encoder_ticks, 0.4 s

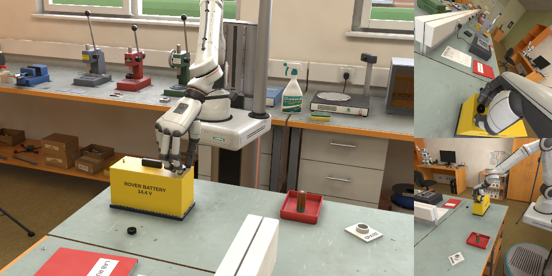R joints -28 13 118 -57 30 67, 599 218 156, 0 0 -100, 99 -11 0, 29, tips 21 41 177, 34 91 178, 9 92 177, -14 58 93, -31 56 84. Torso joints 525. Base. Camera 1651 927 686, -81 -48 -33, -52 85 2
1735,2191,3386,1395,2391,2813,29,21,41,177,34,91,178,9,92,177,-14,58,93,-31,56,84,525,0,0,2048

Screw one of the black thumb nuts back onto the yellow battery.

1735,2191,3386,1394,2391,2815,21,22,44,176,33,88,178,9,89,177,-14,57,94,-30,56,84,525,0,0,2048
